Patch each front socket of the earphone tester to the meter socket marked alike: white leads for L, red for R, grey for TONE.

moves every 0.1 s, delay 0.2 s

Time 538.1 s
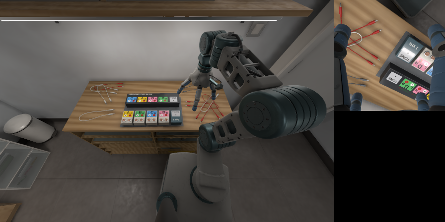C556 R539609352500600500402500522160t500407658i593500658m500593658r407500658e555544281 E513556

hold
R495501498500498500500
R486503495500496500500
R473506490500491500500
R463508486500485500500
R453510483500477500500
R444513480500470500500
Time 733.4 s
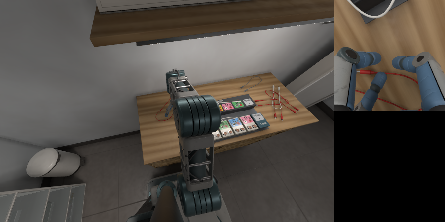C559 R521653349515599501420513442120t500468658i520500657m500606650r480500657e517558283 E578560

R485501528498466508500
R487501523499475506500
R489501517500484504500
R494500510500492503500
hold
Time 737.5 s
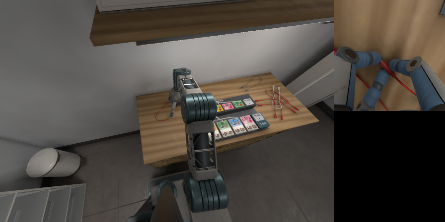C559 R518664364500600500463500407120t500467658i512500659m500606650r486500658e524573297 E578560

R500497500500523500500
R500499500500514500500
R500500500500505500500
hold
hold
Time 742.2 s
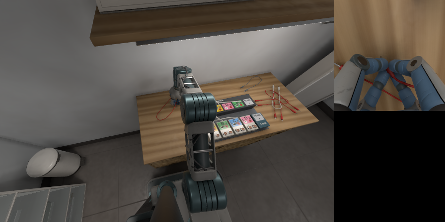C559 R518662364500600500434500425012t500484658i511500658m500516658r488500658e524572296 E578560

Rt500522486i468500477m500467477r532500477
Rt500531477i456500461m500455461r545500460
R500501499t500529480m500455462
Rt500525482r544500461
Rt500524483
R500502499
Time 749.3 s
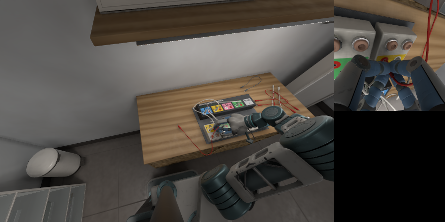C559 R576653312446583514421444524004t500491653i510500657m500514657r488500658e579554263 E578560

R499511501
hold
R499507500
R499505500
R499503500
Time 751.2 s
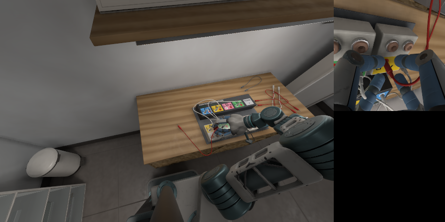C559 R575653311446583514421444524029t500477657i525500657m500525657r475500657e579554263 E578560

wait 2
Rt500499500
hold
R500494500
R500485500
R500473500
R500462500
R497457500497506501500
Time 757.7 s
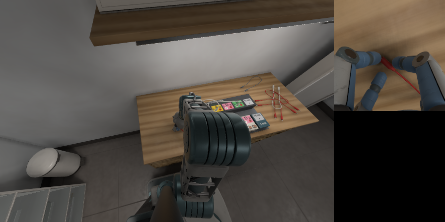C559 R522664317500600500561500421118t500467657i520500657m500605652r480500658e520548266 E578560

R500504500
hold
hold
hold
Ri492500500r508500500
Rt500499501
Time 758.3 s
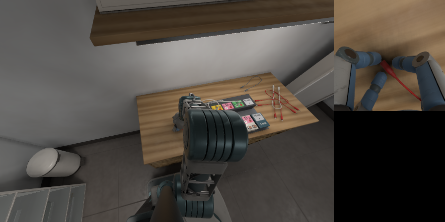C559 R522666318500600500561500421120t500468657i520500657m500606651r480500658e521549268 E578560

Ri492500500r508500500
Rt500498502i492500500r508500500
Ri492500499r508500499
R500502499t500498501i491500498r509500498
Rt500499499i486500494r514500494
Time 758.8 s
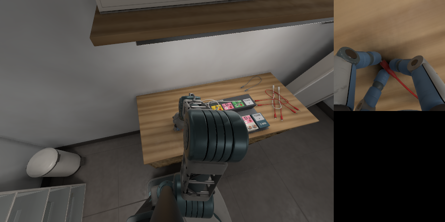C559 R522666318500600500561500421120t500467658i513500659m500606651r487500659e521549268 E578560

Rt500500498i482500491r518500491
Rt500502497i483500491r517500491
hold
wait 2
R500499499500496500500
R500494499500491500500
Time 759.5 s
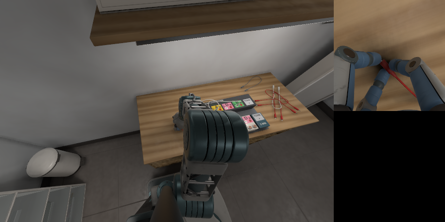C559 R522666318500600500561500421119t500468656i512500660m500606651r488500660e520549267 E578560

R500490500500484500500
R500489500499478500500
R501493501500475500500
R501498500500477500500
R500500499500486500500
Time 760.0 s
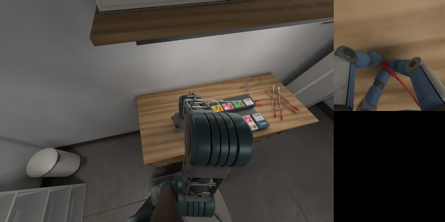C559 R522662318500600500577500436119t500468656i512500660m500606651r488500660e521547265 E578560

hold
hold
Rt500499502i495500496m500492504r505500496
Rm500493503
Ri494500496m500481509r506500496
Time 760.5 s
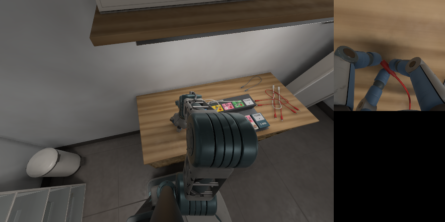C559 R523662317500600500589500454119t500468656i512500660m500606651r488500660e522547265 E578560

Ri489500494m500481508r510500494
Ri486500492m500481507r513500492
Ri483500491m500480506r517500491
Ri483500490m500480504r517500490
Ri483500490m500480503
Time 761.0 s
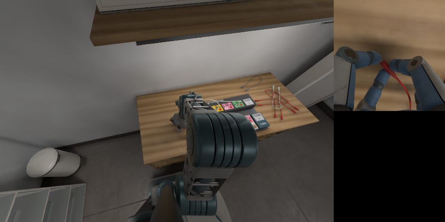C559 R522662317500600500589500454099t500467658i513500658m500586660r488500658e522547265 E578560

Rm500480502
Rm500480501
hold
hold
Ri492500496m500500498r509500496
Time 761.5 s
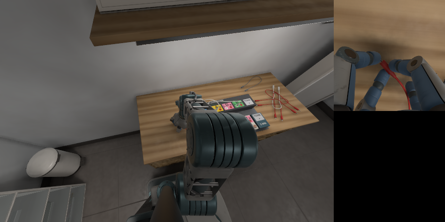C559 R522662317500600500589500454071t500467658i512500658m500557665r488500658e522547265 E578560

Ri488500494m500480497r513500494
Ri485500493r514500494
Rm500481497r515500493
Ri484500491m500482496r516500491
Ri483500490m500483496r517500490
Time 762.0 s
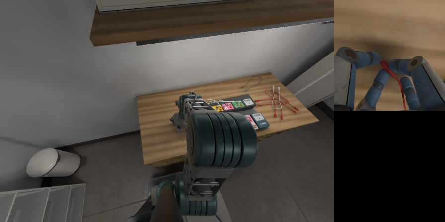C559 R522662317500600500589500454052t500467658i513500658m500538664r488500658e522547265 E578560

Rm500485496
hold
hold
Ri492500496m500491497r508500496
Ri487500493m500488495r511500493
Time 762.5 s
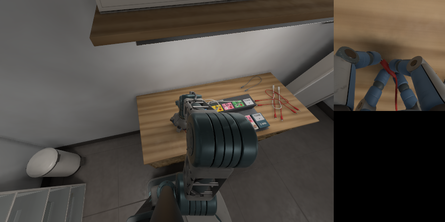C559 R522662317500600500589500454036t500467658i512500658m500522660r488500658e522547265 E578560

Ri483500491m500484494r514500492
Ri483500490m500484493r517500490
Ri483500490m500492497
Ri483500490m500492497
hold
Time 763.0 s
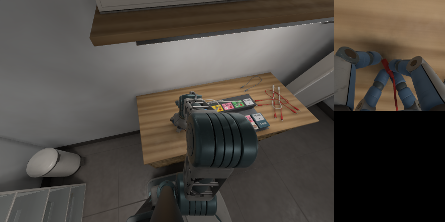C559 R522662317500600500589500454028t500467658i512500658m500514658r488500658e522547265 E578560

hold
hold
Rt500513502i492500496m500500499r509500496
Ri488500494r514500494
Rt500515500i484500492m500499498r515500493
Rt500510498i483500491m500497497r517500491
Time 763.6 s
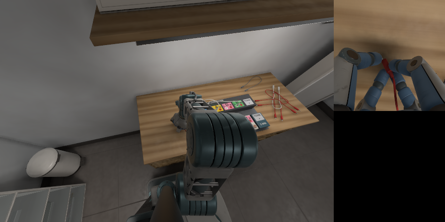C559 R522662317500600500589500454023t500473659i512500658m500515658r487500658e522547265 E578560

Rt500509497i483500490m500495497r517500490
Rt500513495i483500490m500494497
R500500500
hold
Rt500505498i492500497m500497501r508500496
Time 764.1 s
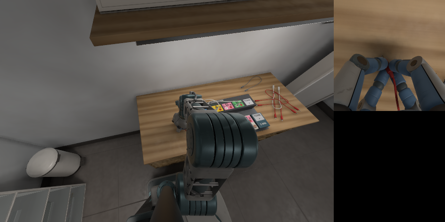C559 R522662317500600500589500454013t500483659i512500658m500515657r488500658e522547265 E578560

Rt500507496i488500494m500496501r512500493
Rt500509495i484500492m500494501r516500491
Rt500510494i483500490m500492498r517500490
Rt500511494m500491496r517500490
Rt500507497i486500493m500483491r513500493
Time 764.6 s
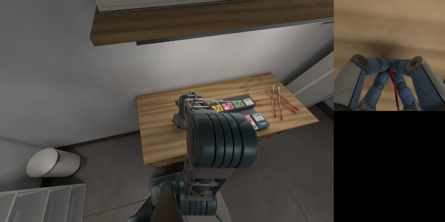C559 R522662318500600500589500454011t500486657i512500659m500515660r488500658e522547265 E578560

Rt500518490i470500480m500466477r530500480
Rt500528481i457500463m500454461r543500464
Rt500530479i455500460m500452458r545500461
Rt500529479
Rr544500461
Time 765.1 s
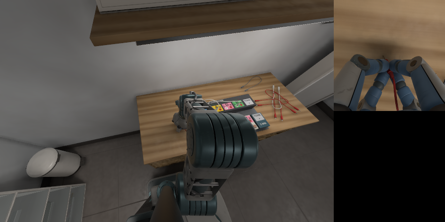C559 R522662318500600500589500454007t500487656i511500658m500513659r489500658e522547265 E578560

R500500500
R500498500
R500494500
R500489500
R500486500
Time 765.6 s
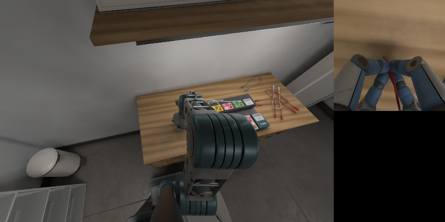C559 R522661317500600500589500454005t500488655i511500658m500513659r489500658e522547264 E578560

R501484500
R501483500
R500483500
R499486500
hold
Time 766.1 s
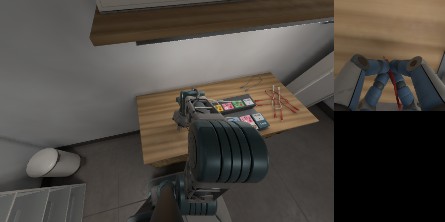C559 R523653318500600500589500454005t500488655i511500658m500513659r489500658e522545260 E578560

hold
hold
hold
hold
hold
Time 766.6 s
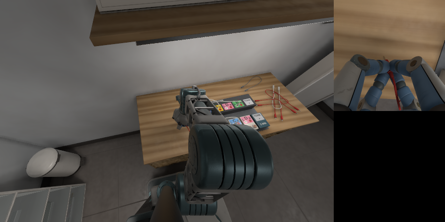C559 R522650318500600500589500454005t500488655i511500658m500513659r489500658e522544258 E578560

R501498500
R501491500
R500482500
R500473500
R500468499
R500468499
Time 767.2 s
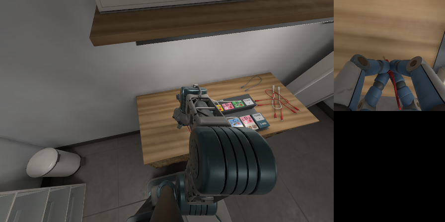C559 R522647318500600500589500454005t500488655i511500658m500513659r489500658e522544256 E578560

R500471500
R500477501
R500484500
R500492499
R500497500
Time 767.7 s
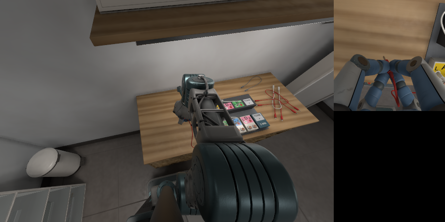C559 R522632318500600500589500454005t500488655i511500658m500513659r489500658e522542249 E578560

hold
hold
hold
B503500500
B515500501
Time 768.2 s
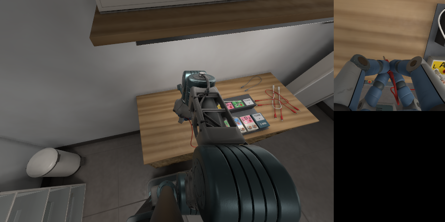C559 R522629318500600500589500454005t500488655i511500658m500513659r489500658e522542249 E578560

B531500503
B543500504
B549500505
B548500505
B540500505
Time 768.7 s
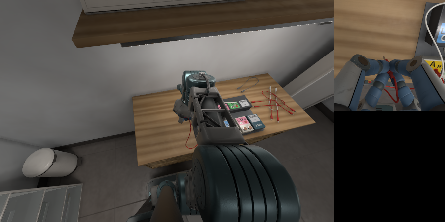C559 R522629318500600500589500454005t500488655i511500658m500513659r489500658e522542249 E578560

B525500503
hold
hold
hold
hold
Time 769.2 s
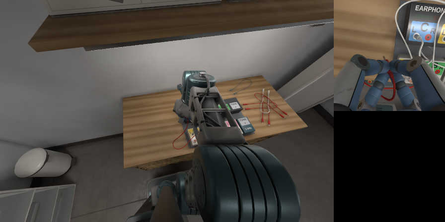C559 R522629318500600500589500454005t500488655i511500658m500513659r489500658e522542249 E578560

hold
hold
R509500504502490501500
R519500508505479501500
R524500510508471501500
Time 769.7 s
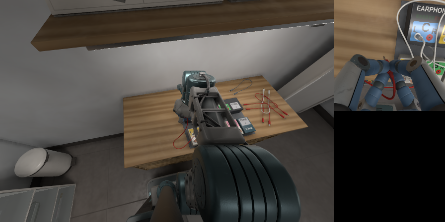C559 R522629318500600500589500454005t500488655i511500658m500513659r489500658e522542249 E578560

R524499510509465500500
R523499509510463499500
R522500509511462498500
R520500508511462497500
R519500508511462496500
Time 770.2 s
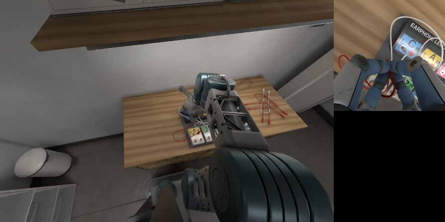C559 R533629323497599512600503505005t500488655i511500658m500513659r489500658e530542246 E578560

R518500508512463494500
R519500508512463493500
R519500507512464492500
R519500507513464491500
R519500508514464490500e512500496
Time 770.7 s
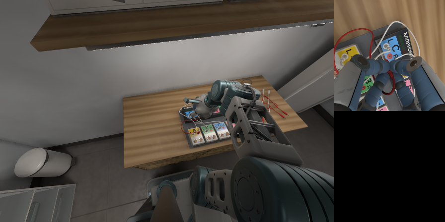C559 R543629328491595529574487566005t500488655i511500658m500513659r489500658e538542243 E578560

R520500508514465488500
R521501508514466487500
R522501509514466486500
R525505510514467485500
R525511511514469485500
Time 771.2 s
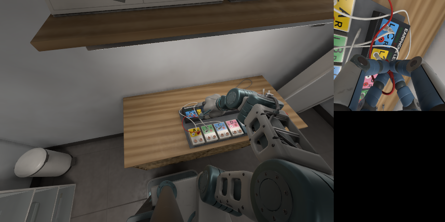C559 R553629332486589544516458589005t500488655i511500658m500513659r489500658e545542241 E578560

R520520509510479489500
R512527505506490494500
R505526502502497498500
R502520500
R500511499500500500500
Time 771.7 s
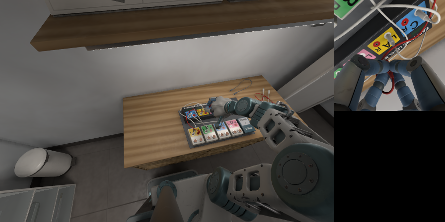C559 R564637337483582554468443576005t500488655i511500658m500513659r489500658e556542247 E578560

hold
hold
hold
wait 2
R499501500500500499500
R499503501499500498500
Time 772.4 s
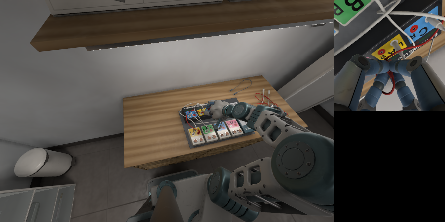C559 R564643337483582554468443576005t500488655i511500658m500513659r489500658e558543251 E578560

R499504501
R500504500
R500505500
R500505500
R500505500
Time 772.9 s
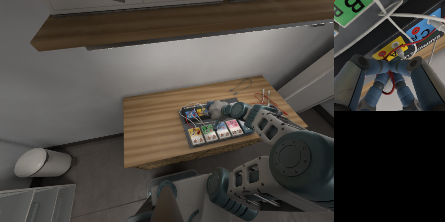C559 R564644337484583553467445576005t500488655i511500658m500513659r489500658e558543252 E578560

R500505499
R500506499
R500507501
R500506501
R500506501
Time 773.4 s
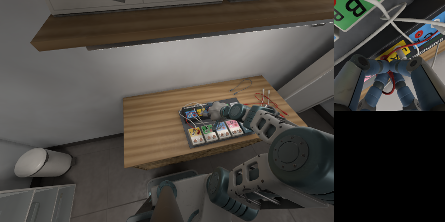C559 R564647337484583553466445576005t500488655i511500658m500513659r489500658e559543253 E578560

R499507501
R499508501
R500508501
R500508501
hold
